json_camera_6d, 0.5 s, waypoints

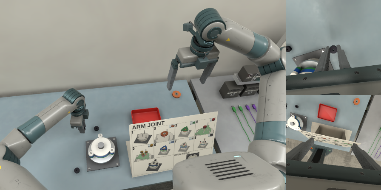R 165 -46 809, -9 59 80, 95 -18 24, 128. L -308 171 1095, -8 60 80, -2 -80 60, 23. Base. Camera 1079, 9 -59 -80
{"right": {"position": [0.165, -0.046, 0.809], "rotation": [-0.289, -0.787, 0.544, 0.953, -0.185, 0.240], "gripper": 0.128}, "left": {"position": [-0.308, 0.171, 1.095], "rotation": [-0.997, -0.034, -0.074, -0.018, -0.799, 0.601], "gripper": 0.023}, "base": [0.000, 0.000, 0.000]}

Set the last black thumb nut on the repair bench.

{"right": {"position": [0.165, -0.046, 0.809], "rotation": [-0.289, -0.787, 0.545, 0.953, -0.185, 0.239], "gripper": 0.128}, "left": {"position": [-0.322, 0.197, 1.143], "rotation": [-0.996, -0.029, -0.089, -0.029, -0.808, 0.588], "gripper": 0.000}, "base": [0.000, 0.000, 0.000]}
